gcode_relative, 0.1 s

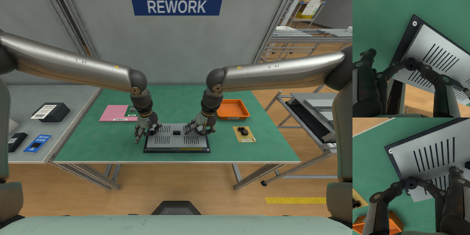R 488 -137 66, 0 0 -100, 24 97 0, 17, tips 0 -18 144, 23 82 144, 0 17 146, -23 87 141. L 486 128 67, -1 -1 -100, 42 -91 1, 17, tips 0 18 144, 23 -78 145, 0 -16 145, -23 -85 142. Base. Head 0 48. Camera 134 -1 580, 67 0 -75, 0 -100 0

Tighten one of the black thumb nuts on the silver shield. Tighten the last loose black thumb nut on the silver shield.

T1 G91 G1 X0.0 Y0.0 Z0.0 A0.0 B0.0 C-12.3 S2.7
T2 G91 G1 X0.3 Y-0.2 Z-0.1 A-0.2 B-0.1 C-12.6 S2.2
